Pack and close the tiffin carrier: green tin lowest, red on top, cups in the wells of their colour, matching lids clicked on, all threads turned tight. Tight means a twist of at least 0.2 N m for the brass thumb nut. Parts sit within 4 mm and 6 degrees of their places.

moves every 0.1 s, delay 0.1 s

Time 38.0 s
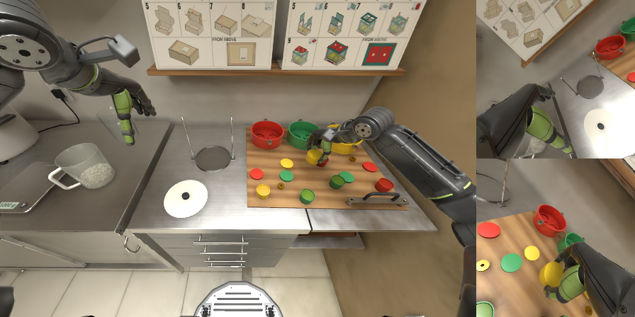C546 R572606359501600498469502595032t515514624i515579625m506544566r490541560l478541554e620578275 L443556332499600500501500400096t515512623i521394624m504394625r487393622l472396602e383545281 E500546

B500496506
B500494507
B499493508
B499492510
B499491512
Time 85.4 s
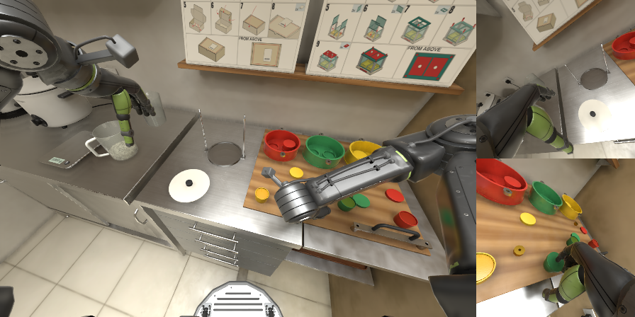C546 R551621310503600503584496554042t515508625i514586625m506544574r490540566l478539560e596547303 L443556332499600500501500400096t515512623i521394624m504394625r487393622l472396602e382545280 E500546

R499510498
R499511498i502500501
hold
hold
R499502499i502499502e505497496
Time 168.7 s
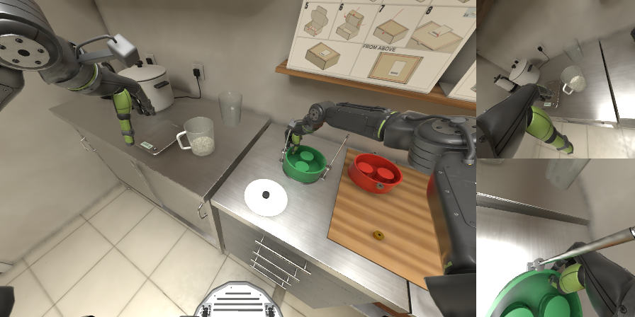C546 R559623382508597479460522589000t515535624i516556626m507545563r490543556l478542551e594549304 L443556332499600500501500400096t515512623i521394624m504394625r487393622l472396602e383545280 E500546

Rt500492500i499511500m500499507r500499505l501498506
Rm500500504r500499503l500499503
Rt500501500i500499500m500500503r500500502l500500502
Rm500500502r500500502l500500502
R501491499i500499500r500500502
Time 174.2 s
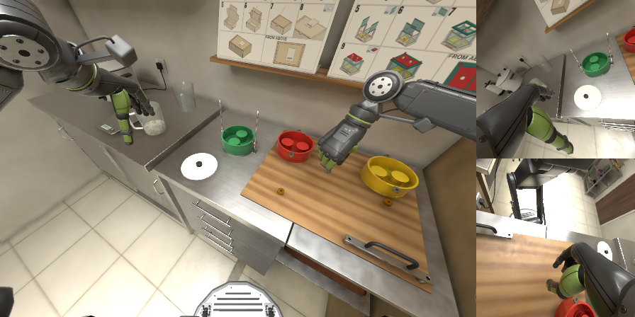C546 R573592333524596514417528452015t515526624i515568625m506544574r490541566l479540559e619541281 L442556333499600500501500400096t515512623i521394624m504394625r487393622l472396602e381546282 E500546

R511505510t500499500i500501500
R523509519
R531513524
R537515525
R543516522i500499500
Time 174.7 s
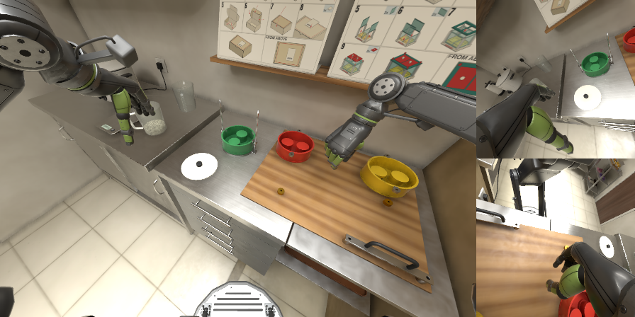C546 R584596341524596514417527452016t515525624i515569625m506544574r490541566l479540559e619543282 L442556333499600500501500400096t515512623i521394624m504394625r487393622l472396602e381546282 E500546

R546517517500500499500e500504501
R548517509
R549517502
R549517495
R547515491
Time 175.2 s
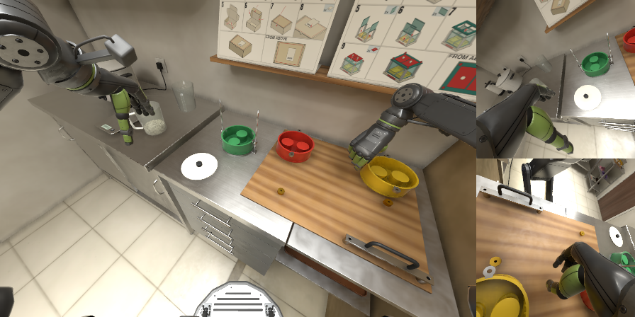C546 R610605346524596514417527452016t515525624i515568626m506544574r490541566l479540559e619547283 L442556333499600500501500400096t515512623i521394624m504394625r487393622l472396602e381546282 E500546

R540513488499499499500
R532511488
R517506493
hold
hold
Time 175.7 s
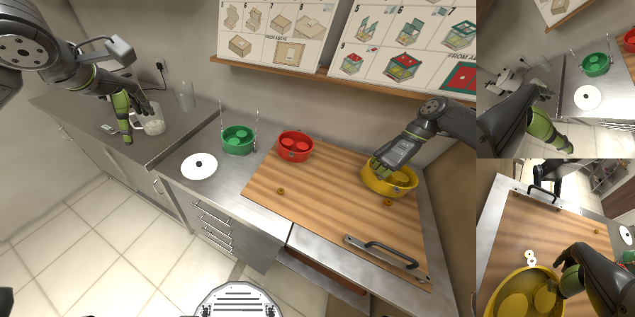C546 R627611340524596513417527451016t515525624i515568626m506544574r490541566l479540559e622550278 L442556333499600500501500400096t515512623i521394624m504394625r487393622l472396602e380546282 E500546

hold
R499500501
hold
R499500502
R498501504
hold
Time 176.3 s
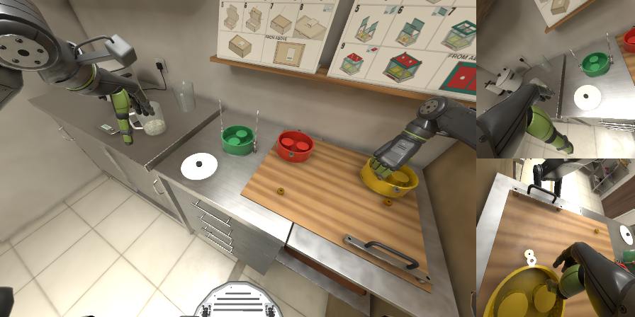C546 R627611341524596513417528451016t515525624i515568626m506544574r490541566l479540559e622550279 L442556333499600500501500400096t515512623i521394624m504394625r487393622l472396602e380546282 E500546

hold
hold
R499506497500500501500t500501500
R498512494501500501500e506503492
R498520496e504505495
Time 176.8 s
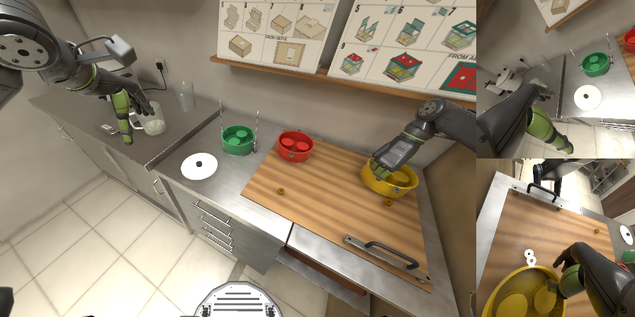C546 R627613340523596513417527451015t515526624i515568626m506544574r490541566l479540559e622551279 L442556333499600500501500400096t515512623i521394624m504394625r487393622l472396602e380546282 E500546

R499524499e501508500
R499520501e500507502
R499511501
R499505501
hold
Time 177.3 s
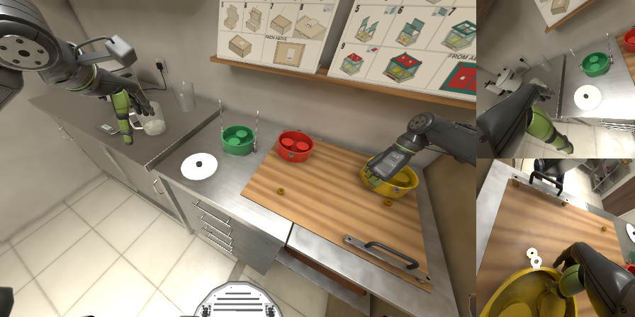C546 R627622339523596514417527451015t515526624i515568626m506544574r490541566l479540559e622553278 L442556333499600500501500400096t515512623i521394624m504394625r487393622l472396602e380546281 E500546

hold
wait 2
Rt500504500i500495500
hold
Rt500504500i500494500
Rt500503500i500494500
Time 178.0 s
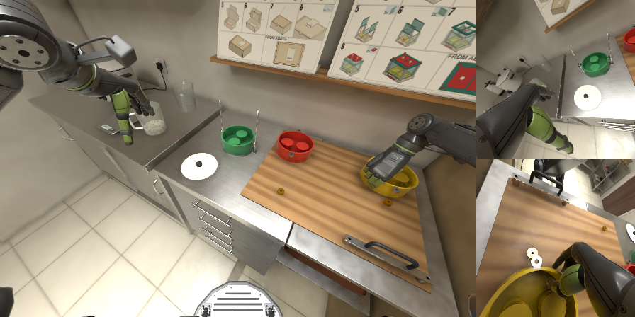C546 R627622340523596514417527451009t515530624i516564626m506544574r490541566l479540559e622554278 L442556333499600500501500400096t515512623i521394624m504394625r487393622l472396602e380546282 E500546

Rt500503500i500494500
Rt500503500i501494500
Rt500504500
Rt500504500i500499499
Rt500504500
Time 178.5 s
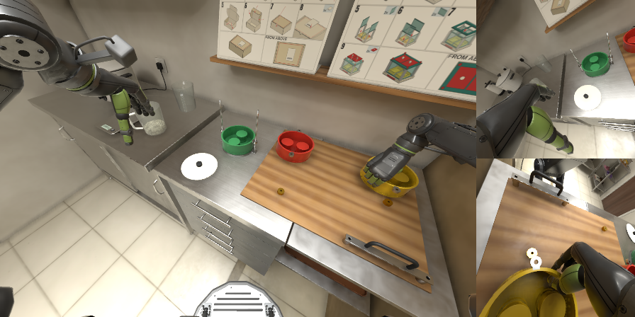C546 R627622340523596514417527451001t515535624i516558626m506544574r490541566l479540559e622554278 L442556333499600500501500400096t515512623i521394624m504394625r487393622l472396602e380546282 E500546

Rt500504500
Rt500504500
Rt500504500
Rt500504500
Rt501514495i502485495m500500498r500500499
Rt504529485i506471485m500500497r500500497l500500498
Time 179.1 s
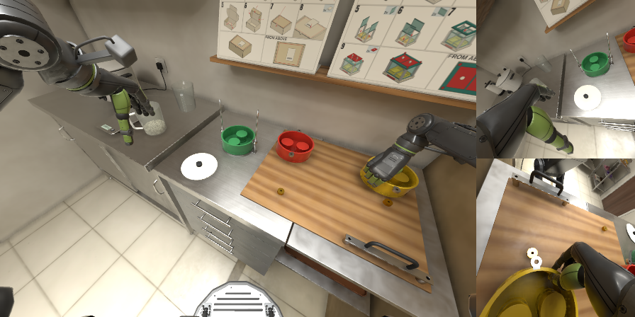C546 R627622340523596514417527451000t515540625i516558625m506544575r490541566l479540559e622554278 L442556333499600500501500400096t515512623i521394624m504394625r487393622l472396602e380546282 E500546

Rt506539475i509461475m500500497
R498497500m500500497r500500497l501500497
R498484501t506539476m500500497r500500497
R497470502500503500500m500500497r500500497l501501498
R490463506500509500500m500500497r500500497l500500498
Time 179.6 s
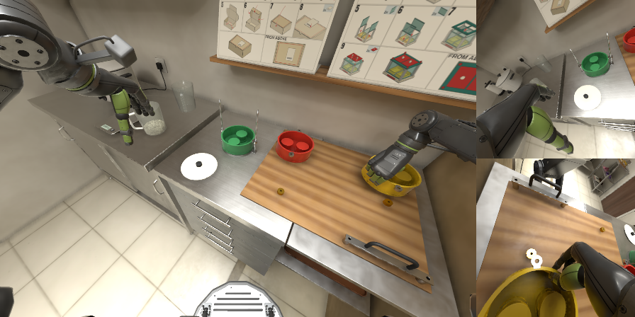C546 R626618340523596514417527451000t515542624i516556625m506544570r490540561l479540556e622553278 L441556333499600500501500400096t515512623i521394624m504394625r487393622l472396602e380546281 E500546

R484463511500515499500
R479467514500518499500m500500497r500501497l500500498
R478472515500519499500
R478476516500518499500t507538476m500500497r500501498l500501498e496488504
R478478516501518499500
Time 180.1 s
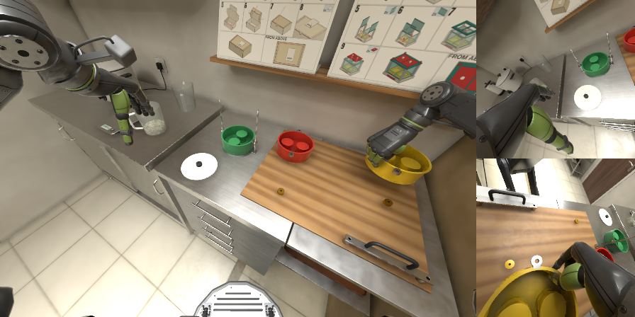C546 R618601345526596506406526478000t515542624i516556625m506544566r490541558l479540553e621548279 L441556333499600500501500400096t515512623i521394624m504394625r487393622l472396602e380546281 E500546

R478479515501518500500m500501497r499501499
R479480514500518500500
R479481515500518499500r500501499l500501499
R479482515500518499500
R479483515500519499500
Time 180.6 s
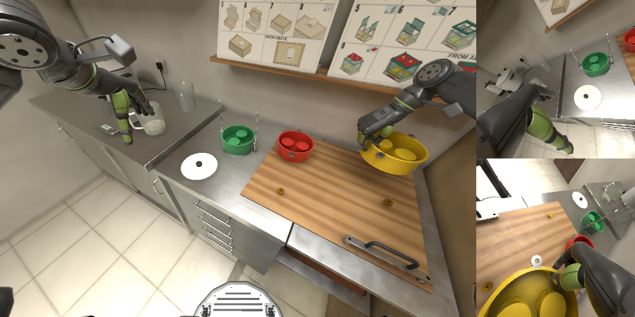C546 R607590353526596497404526511000t515542623i516556625m506545562r490542556l478542551e618542282 L442556333499600500501500400096t515512623i521394624m504394625r487393622l472396602e380546281 E500546

R480483514500519499500
R479483514500518500500
R479483515500518500500e494489504
R480482515500518499500
R479482515500518499500
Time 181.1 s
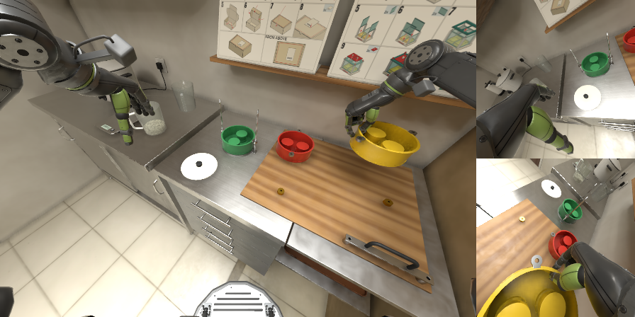C546 R596581360523597488414526544000t515542623i516556625m506545562r490543556l478542551e615538285 L442556333499600500501500400096t515512623i521394624m504394625r487393622l472396602e380546281 E500546

R479483515500518499500
R479482515500518499500
R478481515500518499500
R477481516500518500500
R476480517500518500500
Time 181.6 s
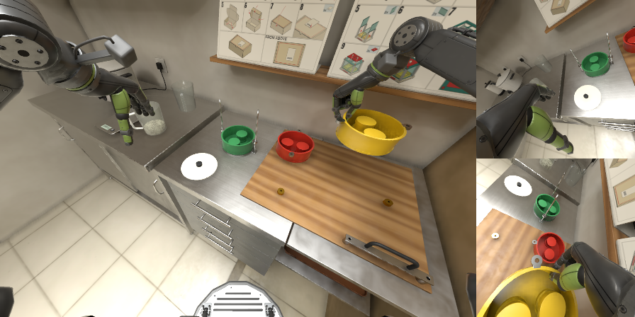C546 R586572366519596482432526568000t515542623i516556625m506545562r490543556l478542551e609532290 L442556333499600500501500400096t515512623i521394624m504394625r487393622l472396602e380546281 E500546

R475478518499519499500e480483510
R473477519499518499500e475482512
R473477518500516499500e475485512
R482486512500510499500e484492508
Re496497501
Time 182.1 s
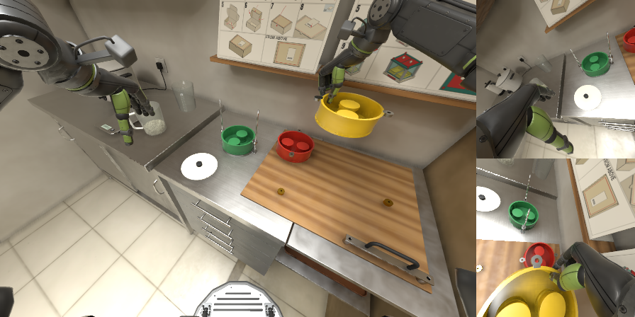C546 R571560376511597477460526588000t515542623i516556625m506545562r490543556l478542551e597524297 L442556333499600500501500400096t515512623i521394624m504394625r487393622l472396602e381546281 E500546

R500500501
R500500500499500500500
hold
hold
R498499501 B503505500
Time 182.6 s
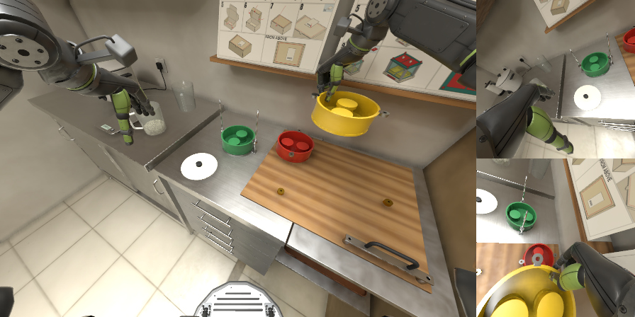C546 R571559376511597476461526588000t516542623i516556625m506545562r490543556l478542551e595523297 L442556333499600500501500400096t515512623i521394624m504394625r487393622l472396602e380546281 E500546

B508513500
B513522500
R494500504498500499500 B517530501
B522539501
B527546500
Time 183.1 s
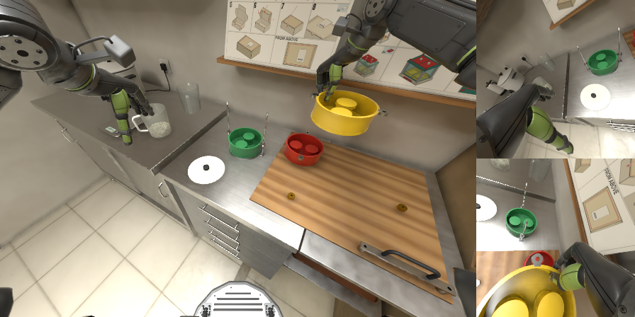C546 R570559376511596475461527588000t516542623i516556625m506545562r490543556l478542551e596523296 L441556333499600500501500400096t515512623i521394624m504394625r487393622l472396602e382546279 E500546

B530550500
B531554500
B533557500
B533557501
B533557501
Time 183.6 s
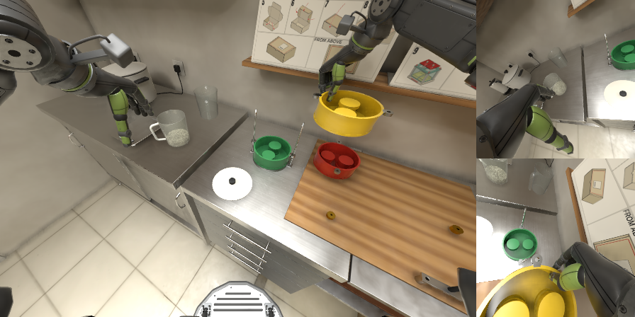C546 R571559374511596475461527588000t516542623i516556625m506545562r490543556l478542551e599522292 L442556330499600500501500400096t515512623i521394624m504394625r487393622l472396602e383545276 E500546

B531557504
B530552501
B528545499
B524538499
B519532500
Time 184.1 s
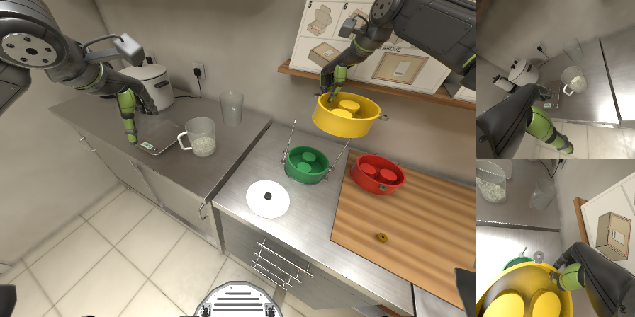C546 R574561375511596475461528588000t517542623i516556625m506545562r490543556l478542551e600523292 L445557332499600499501499400096t515512623i521394624m504394625r487393622l472396602e387545278 E500546

B514525500
B509517500
hold
hold
hold
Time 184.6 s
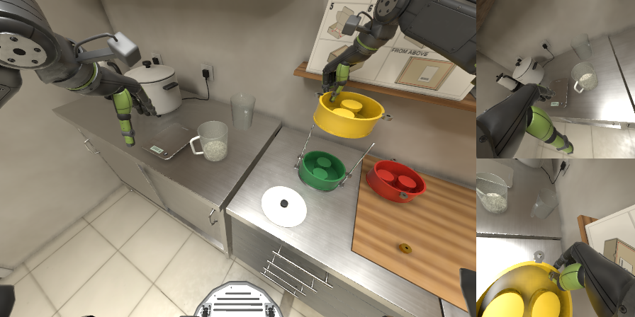C546 R575559373511596476461527588000t517542623i516556625m506545562r490543556l478542551e603522292 L445556330500600500501500400096t515512623i521394624m504394625r487393622l472396602e387544280 E500546

hold
hold
hold
hold
hold
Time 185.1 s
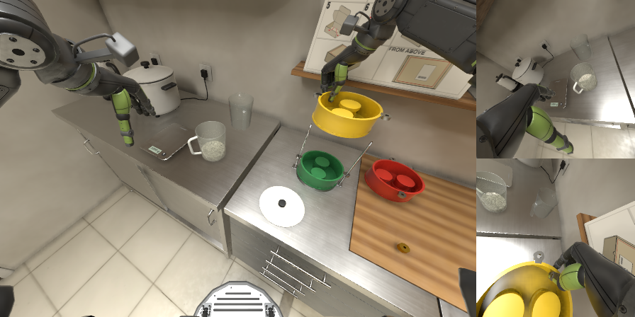C546 R573559373511596475461527588000t517542623i516556625m506545562r490543556l478542551e601522292 L444556330500600500501500400096t515512623i521394624m504394625r487393622l472396602e385545279 E500546

hold
hold
R501503498
R500506497499500500500
R502509496
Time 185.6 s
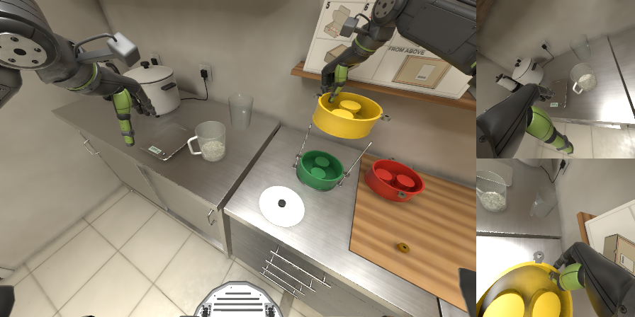C546 R574560373511596475461527588000t517542623i516556625m506545562r490543556l478542551e601523292 L444556330499600500501500400096t515512623i521394624m504394625r487393622l472396602e385545279 E500546

R503509496498500500500
R503506497
hold
hold
Rt503538476
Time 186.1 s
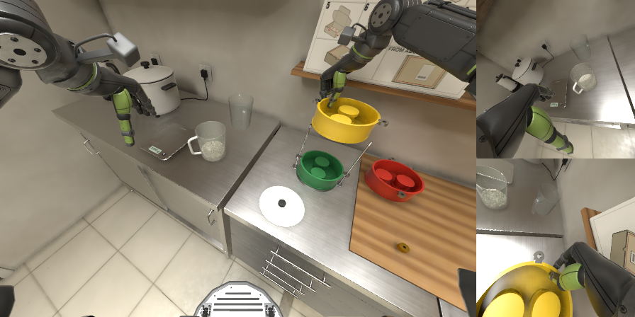C546 R574564373511596474461528588000t517542623i516556625m506545562r490543556l478542551e602524292 L444556330499600500501500400096t515512623i521394624m504394625r487393622l472396602e385545279 E500546

hold
L501499498
R502499497
R503499496
R502498496
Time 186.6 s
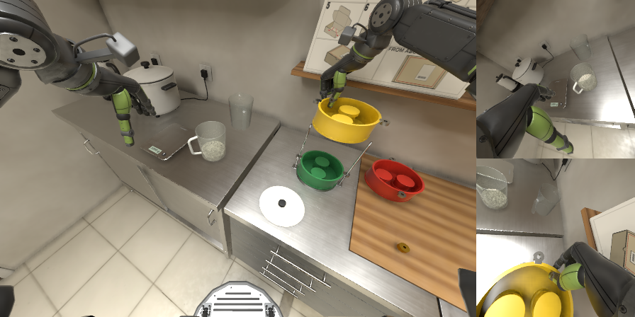C546 R574564373511596474461528588000t517542623i516556625m506545562r490543556l478542551e602524292 L444556330499600500501500400096t515512623i521394624m504394625r487393622l472396602e385545279 E500546

hold
R501499497
hold
hold
R501501499500496500500
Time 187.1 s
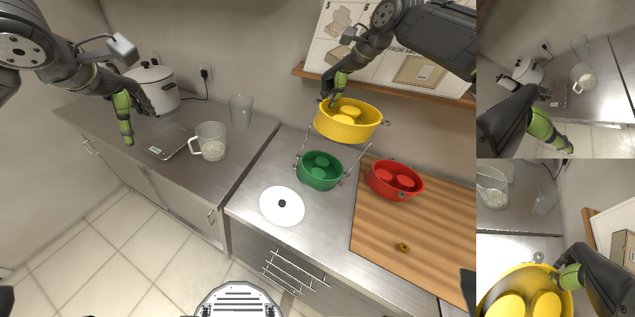C546 R574563372511596474461528588000t516542623i516556625m506545562r490543556l478542551e603524292 L444556330499600500501500400096t515512623i521394624m504394625r487393622l472396602e385545279 E500546

R501504500500491500500
R501506500500489501500
R501506500500488501500
R501505499500492501500
hold
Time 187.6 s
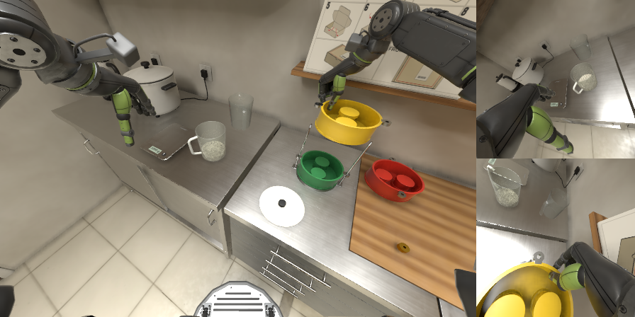C546 R575566373514596477446527580000t516542623i516556625m506545562r490543556l478542551e603527293 L444556330499600500501500400096t515512623i521394624m504394625r487393622l472396602e385545279 E500546

hold
hold
R501509498
R501519498500501501500
R502524497500502502500e501509502
